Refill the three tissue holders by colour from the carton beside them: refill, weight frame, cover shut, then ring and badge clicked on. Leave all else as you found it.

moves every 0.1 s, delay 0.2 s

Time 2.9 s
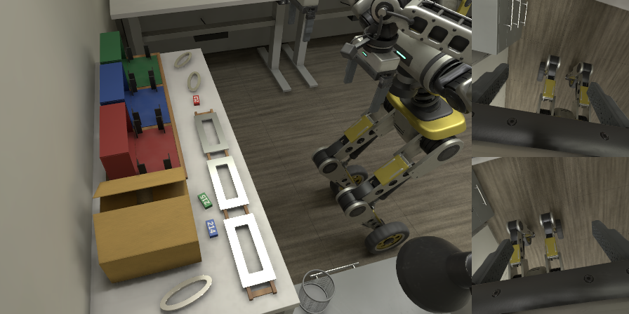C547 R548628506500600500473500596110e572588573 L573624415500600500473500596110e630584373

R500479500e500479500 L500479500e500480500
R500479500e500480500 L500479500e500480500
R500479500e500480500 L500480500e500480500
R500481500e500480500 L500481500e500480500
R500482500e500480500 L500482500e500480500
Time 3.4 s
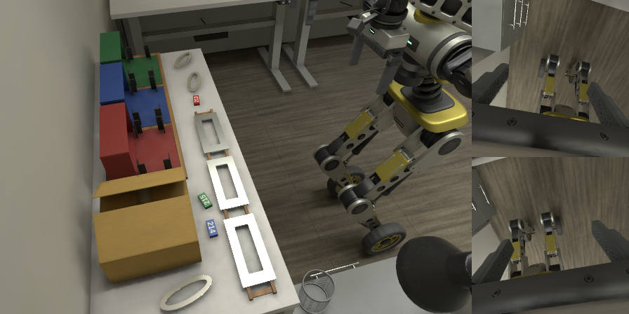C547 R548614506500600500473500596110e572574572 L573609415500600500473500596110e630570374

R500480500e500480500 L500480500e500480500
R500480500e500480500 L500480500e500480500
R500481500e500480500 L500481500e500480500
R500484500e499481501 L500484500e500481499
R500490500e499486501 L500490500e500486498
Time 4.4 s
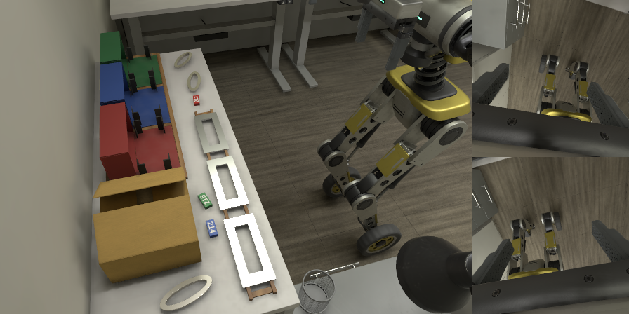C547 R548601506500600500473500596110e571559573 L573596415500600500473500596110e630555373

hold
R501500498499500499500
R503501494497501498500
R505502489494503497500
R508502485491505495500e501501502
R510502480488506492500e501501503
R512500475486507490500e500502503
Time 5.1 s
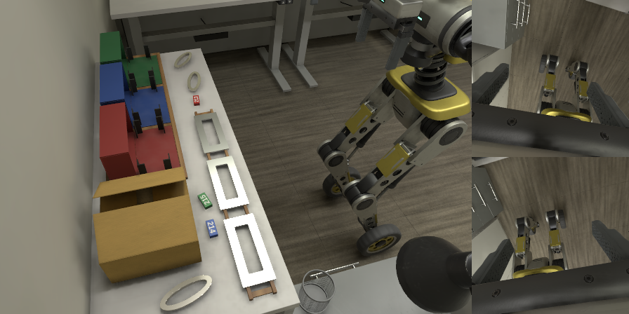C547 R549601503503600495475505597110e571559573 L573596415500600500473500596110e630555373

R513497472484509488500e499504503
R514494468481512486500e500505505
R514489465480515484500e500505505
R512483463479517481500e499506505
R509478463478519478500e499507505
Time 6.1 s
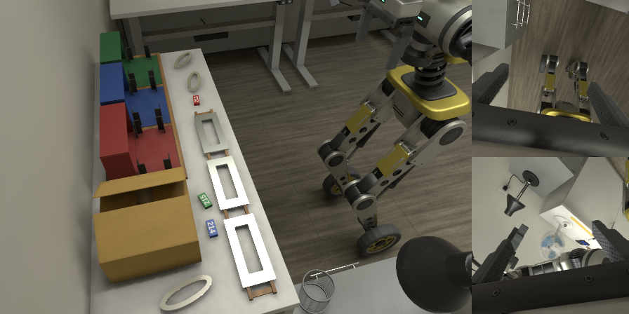C547 R559587469530557424549559564110e570564577 L573596415500600500473500596110e630555373

R456468489480531461500e500508507
R447476499482532460500e500509507
R440486507483533459500e500509507
R437497515484533458500
R438511524486533457500
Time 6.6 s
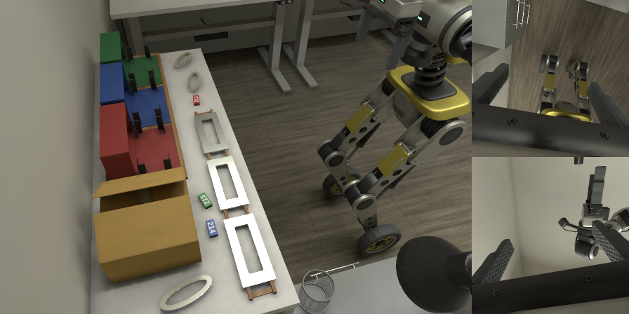C547 R539569460499509400599515501110e570568580 L573596415500600500473500596110e630555373

R441524531487533457500
R447535536488533458500e500510506
R456546540490532459500e500510506
R467553543493531460500e501508505
R479557544495530462500e501506504
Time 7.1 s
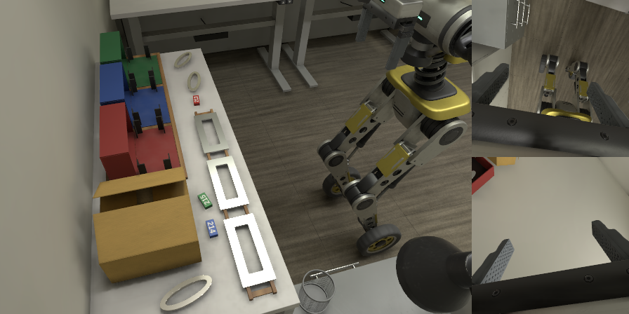C547 R506577474443508418560436452110e571572583 L573596415500600500473500596110e630555373

R491558543496528464500
R500557541498527467500
R509554538500525469500
R516548535501522471500
R520543531502520474500
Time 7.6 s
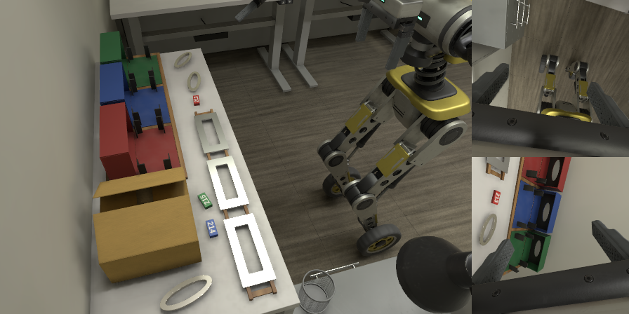C547 R496609498427551454474417450110e571576586 L573596415500600500473500596110e630555373

R522536527503517478500
R522529523503514481500
R520523519503512484500
R518518515503510487500
R514512511502507490500
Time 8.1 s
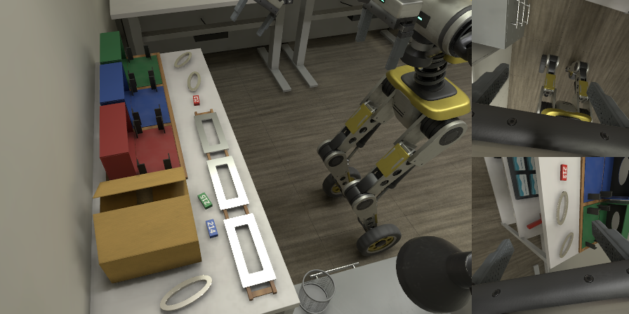C547 R507631514447582480424443467110e572578588 L573596415500600500473500596110e630555373

R509507507501504494500
R504504503501502497500
hold
hold
hold
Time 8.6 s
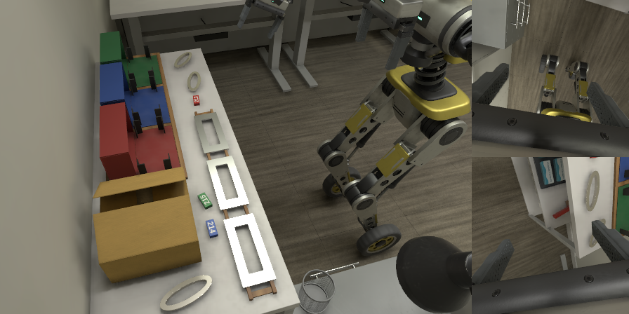C547 R514637520459591488413458475110e572579588 L573596415500600500473500596110e630555373

B502500500
B509500500
B520500500
B531500500
B541500500
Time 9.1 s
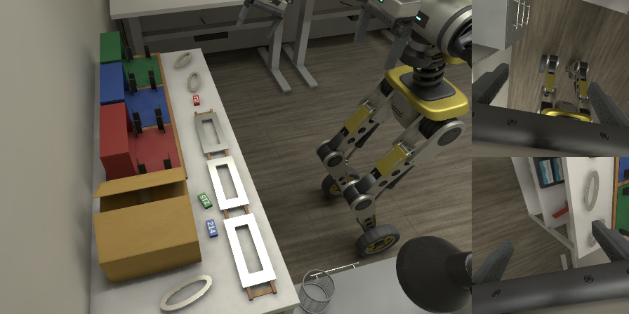C547 R510637518459591489413458475110e568579587 L570596414500600500473500596110e626555372

B550500500
B556500500
B561500500
R500500500 B563500500
B564500500
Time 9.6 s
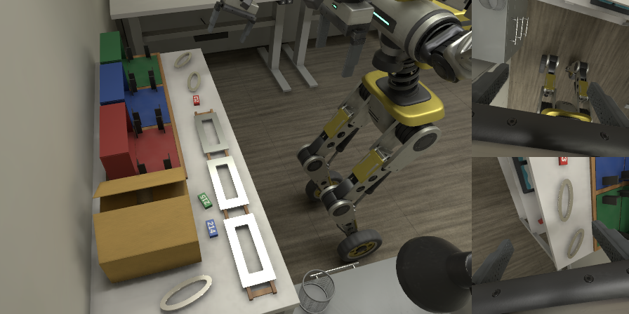C547 R486637512459591489413458475110e548579581 L546596408500600500473500596110e606555366

B564500500
B561500500
B556500501
B549500501
B541500500
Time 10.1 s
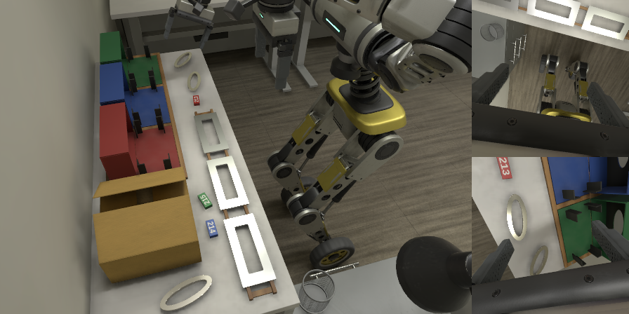C547 R452637502459591489413458475110e514579571 L512596398500600500473500596110e572555356

B532500500
B522500500
B510500500
hold
hold
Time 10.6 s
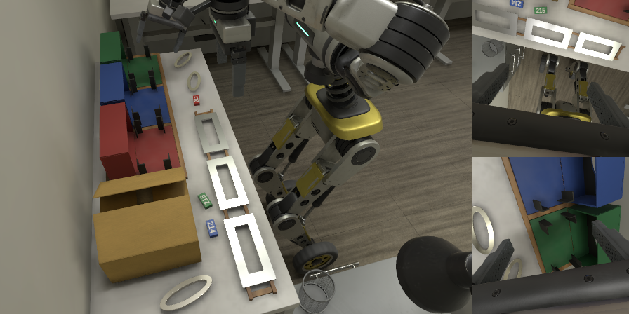C547 R434637497460591489413458475110e493579565 L494596393500600500473500596110e552555351

hold
hold
hold
hold
R493494503502500494500e494499494 L494504493500505500500
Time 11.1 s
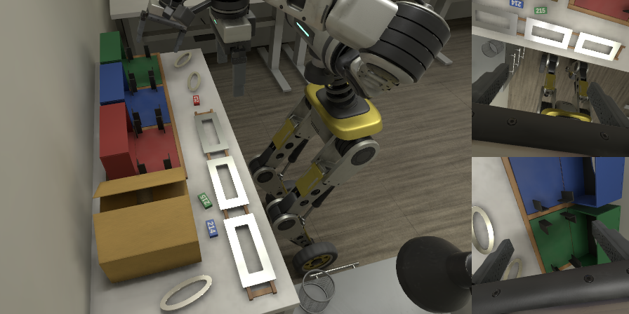C547 R435637497459591489413458475110e493579565 L494596393500600500473500596110e551555351

R485488507504501487500e487497486 L486509485500511500500
R481485509505501481500 L479513477500517500500
R480483510506500477500 L475516472500523500500
R482483508506500479500 L473517470500528500500
R485485506504501485500 L473517470500531500500e487514496
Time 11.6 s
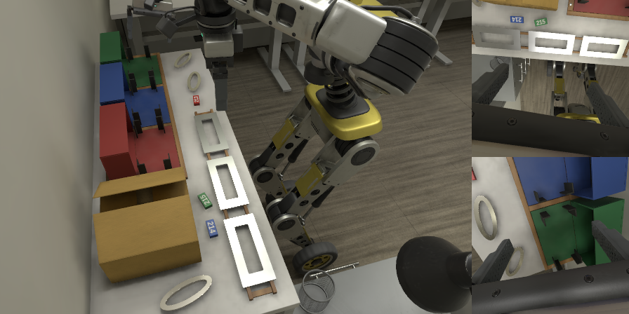C547 R428632500480598495406480474110e488577559 L488600385500600500493500600110e549558349

R491491504502501492500 L474516471500533500500e488512498
L475515473499533501500e487512499
L475515473499532501500e486513499
L475515472500532501500e485512501
L474517471500533500500e483512503
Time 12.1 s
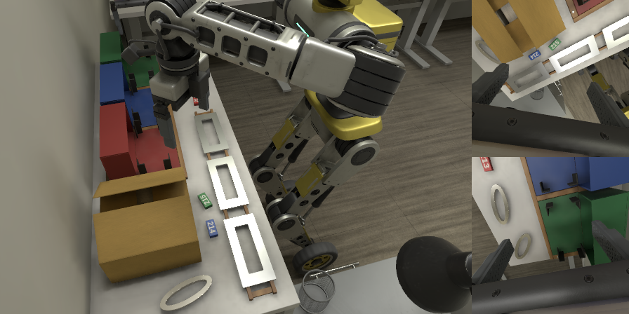C547 R423626502500600500403500474110e480574546 L472610368500600500555500583110e539568347

L473517471499533500500e481513505
L472517470499531501500e479513507
L472517469500528501500e478514510
L477514475500522500500e480511512
L484510483499514500500
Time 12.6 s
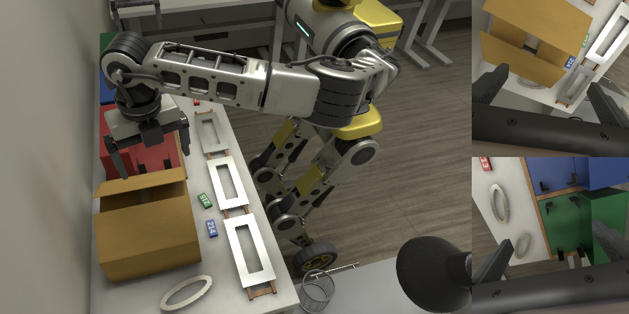C547 R423626502500600500403500474110e480574547 L458619352500600500590500543110e531574349

L491505491499507501500
R500499500
hold
hold
L497509505497500499460
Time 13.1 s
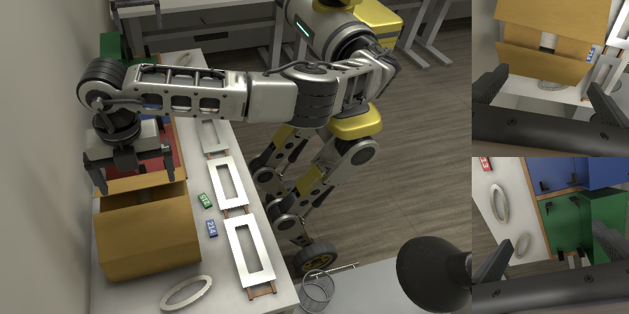C547 R423626502500600500403500474110e480574547 L452623346500600500597500525110e523578353

L494521510492500498460
L491533514487500497460
L490539515484500496460
L493536511488500497460
L496530505494500498462e492508507
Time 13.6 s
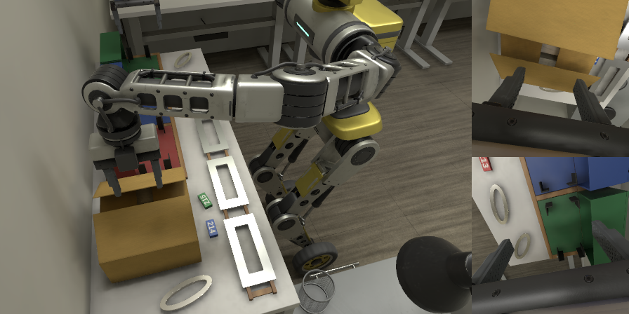C547 R423626502500600500403500474110e480574547 L449636351505598482597500526038e518581357

L499524499
L501519496
L502509492
L503498489
L504487486
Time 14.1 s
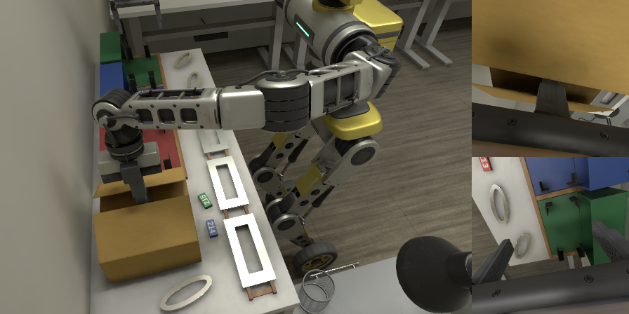C547 R423626502500600500403500474110e480574546 L448648351507597477597500526000e516585358

L505481483
L506478475
L508478468
L510484462
L512493457e509499492
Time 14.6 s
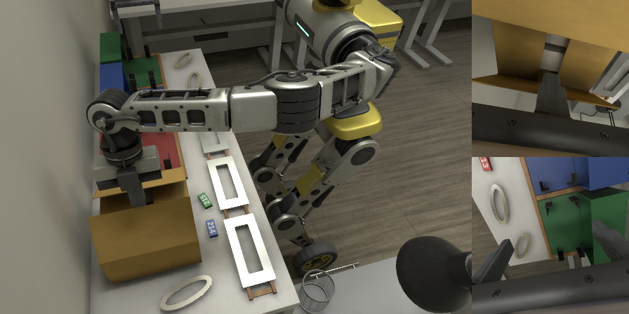C547 R423626502500600500403500474110e480574547 L451639341506597477597500526000e519583355

L511505456
L510514459
L508519470
L505517481
L502510492
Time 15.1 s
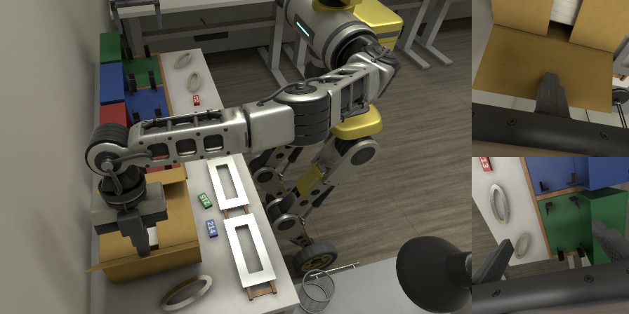C547 R423626502500600500403500474110e480574547 L457641317507597477597499526000e523587350

L500502500
L497493510
L495486519
L493484526502500501500
L492487530505500502500
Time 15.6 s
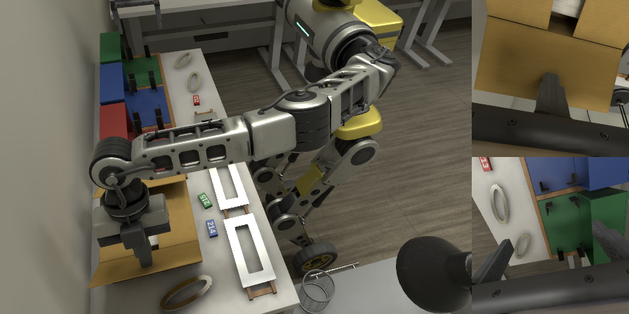C547 R423626502500600500403500474110e480574547 L457642318506597477597500526000e523587350

L490494537513500503500e498495504
L488500545521500505500
L487502549525500507500
L488504548525500507500
L491509536518500504500
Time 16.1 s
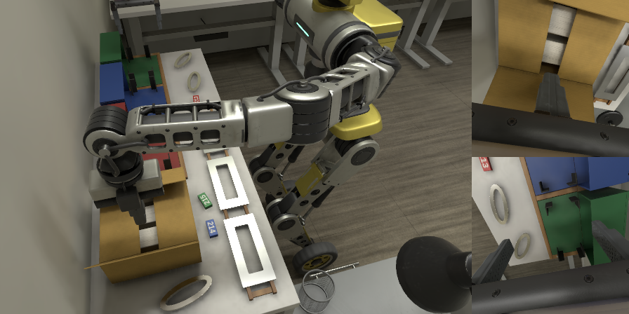C547 R423626502500600500403500474110e480574546 L451638339500600500597500525000e523585351

L494514524510500502500
L496518514
L498518507e501506499
L498511507e499501501
L498502510e498497502
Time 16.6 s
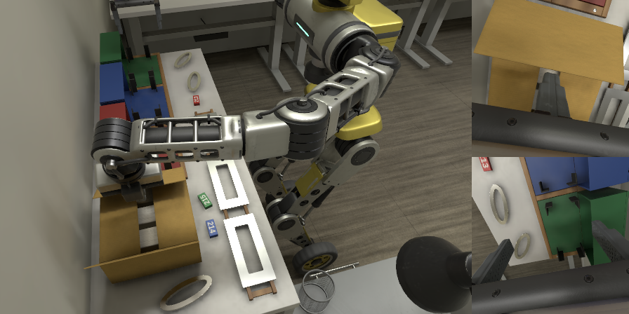C547 R423626502500600500403500474110e480574546 L448645354494597523597500526000e523591349

L497491513
L495483517
L493479524
L492480531
L490485538
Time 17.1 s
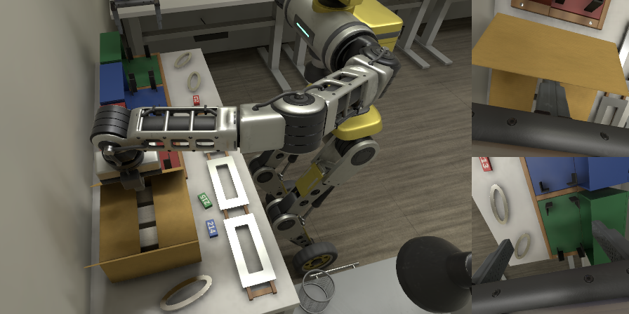C547 R423626502500600500403500474110e480574546 L446641361494597523597500526000e521589351

L489492542
L489505543e488497515
L489515540e488501515
L492518530
L495517519
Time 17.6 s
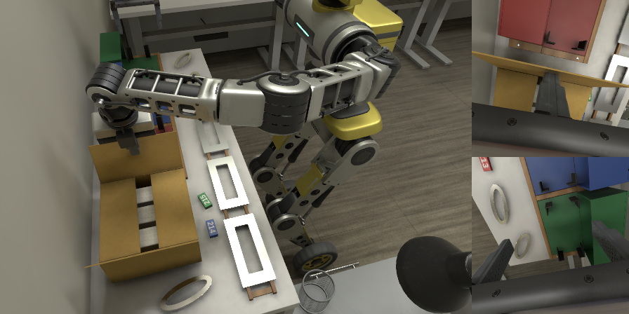C547 R423626502500600500403500474110e480574546 L440638383494597523597500526000e515586358

L498510509
L500502501
L503493491
L505487482
L505485477500499500500
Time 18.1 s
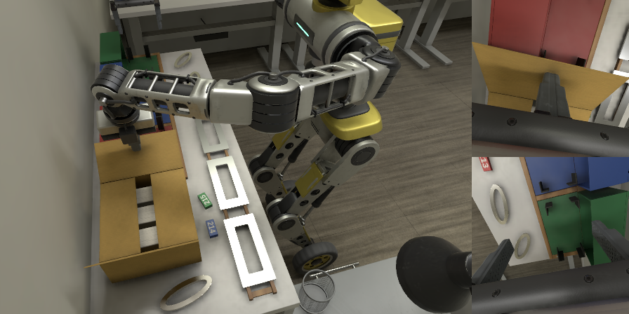C547 R423626502500600500403500474110e480574546 L438643389494597523597500526000e512588362

L505486478500496499500
L505492480499489497500
L505498483498483495500e505494497
L505501482498475494500e504493497
L505501480497469493500
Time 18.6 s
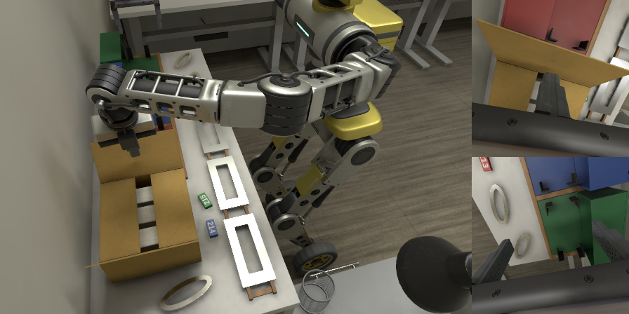C547 R423626502500600500403500474110e480574547 L441637378494597522593497537000e516586358

L505501480497467493500
L505502481496467493500
L505502482496466494500
L505501482496466495500e502492500
L505500481496466495500
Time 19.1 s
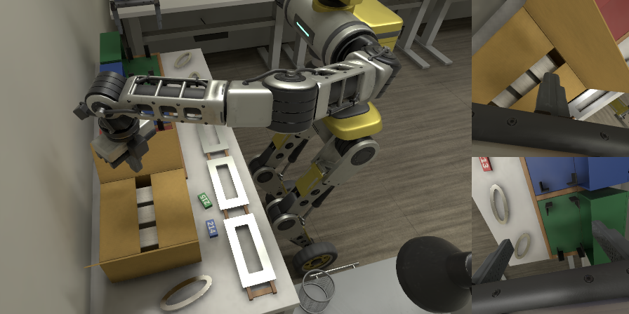C547 R423626502500600500403500474110e480574547 L444638367497599512549491587000e518583356

L505500481496466496500
L505501480495467497500
L505501480495470498500
L504501483497477498500
L503501488498485499500
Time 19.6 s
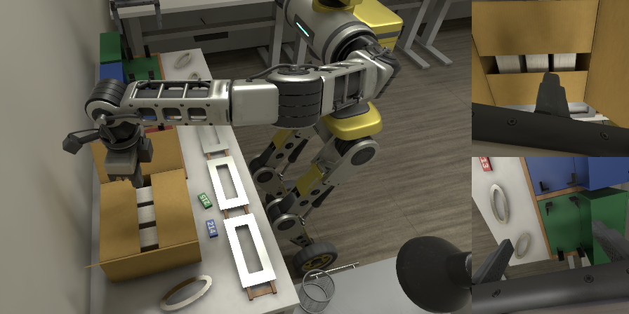C547 R423626502500600500403500474110e480574547 L447638357499600503494497600000e519581356

L502501494499493500500
hold
L500500500500500500500
hold
L500502501500500499500
L499509501501500496500
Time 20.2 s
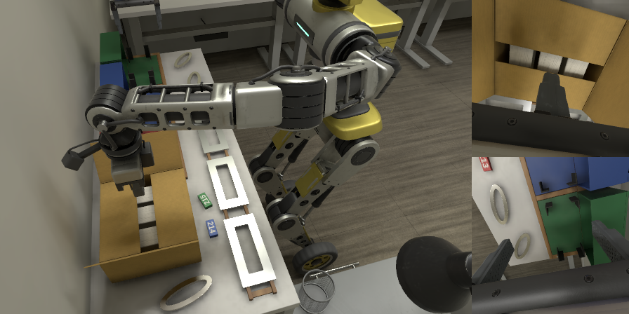C547 R423626502500600500403500474110e480574546 L448638352500600500474500597000e520581355

L499517501502501493500
L499525501502501491500
L499529502502500491500
L501526502e488513510
L502520501
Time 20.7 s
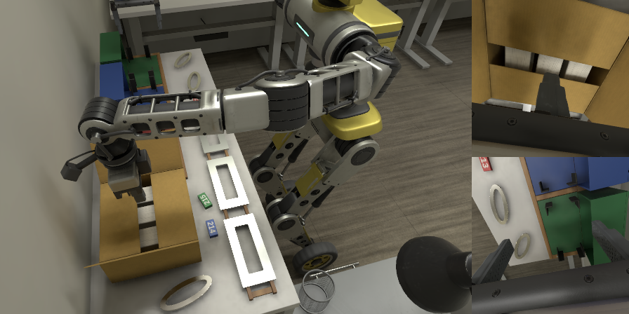C547 R423626502500600500403500474110e480574546 L448645353509600502475500597000e514586359

L503515500
L503513500
L504507501
L507500502
L507489501
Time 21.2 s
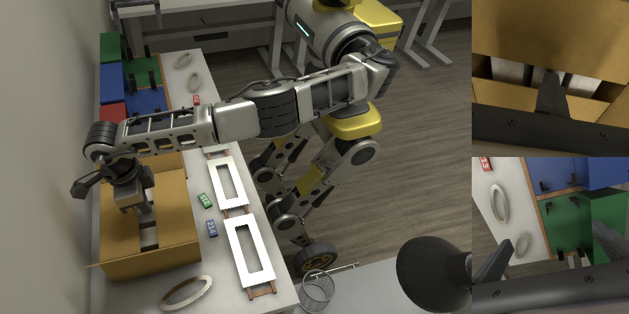C547 R423626502500600500403500474110e480574546 L449656353513599504475500597000e512591361

L507480501
L512471503
L520466505500500499500
L530470508e529475482
L539479510e536478478
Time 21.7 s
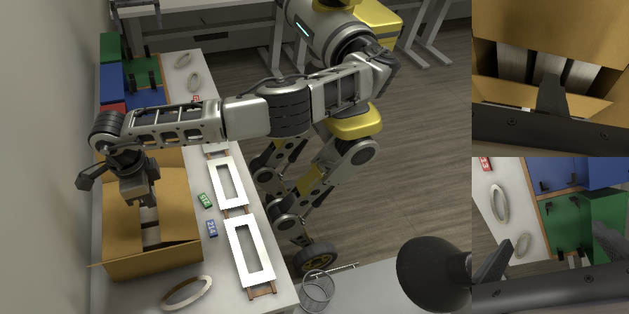C547 R423626502500600500403500474110e480574546 L453649354513599503475500597000e518586356

L544492511e540487476
L544503512e538496477
L535510509e528500484
L523512506e518503490
L512509504
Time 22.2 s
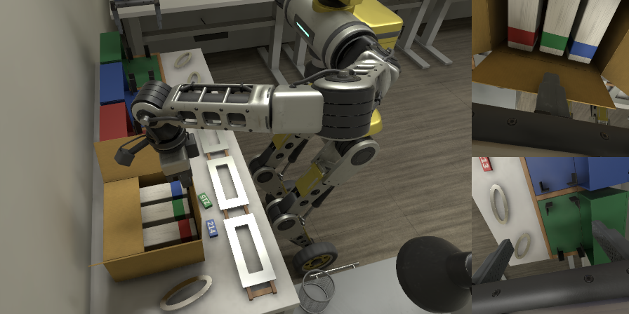C547 R423626502500600500403500474110e480574546 L474640360513599503475501597000e537577344

L502503501
L491497498
L481492495
L475490494
L475492494
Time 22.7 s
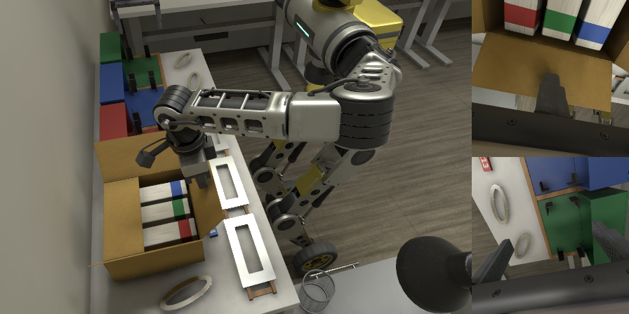C547 R423626502500600500403500474110e480574546 L479643361514599503475500597000e540577342

L482501495500500502500
L490512497499500503500
L493522498499500504500
L493529498499500505500e499508498
L497529499499500504500
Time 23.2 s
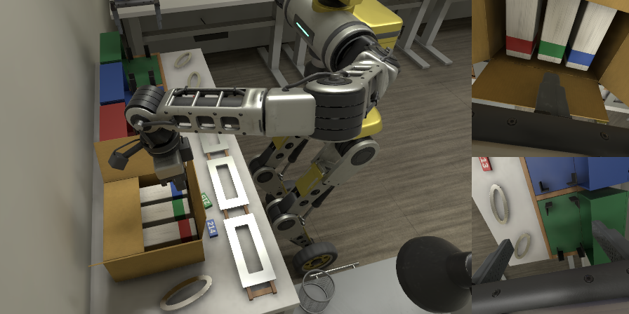C547 R423626502500600500403500474110e480574546 L468643358511599503475500597000e532580345

L501524500
L505516501
L509509502
L513504503e511507491
L513499503
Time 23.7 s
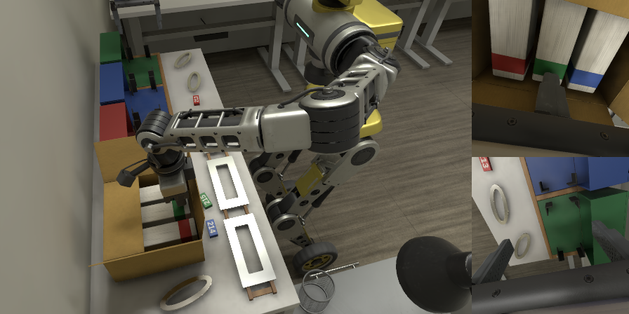C547 R423626502500600500403500474110e480574546 L468656358507600502475500597000e533583344

L505493501
L495486499
L490479498
L490477498
L487483497499500502500
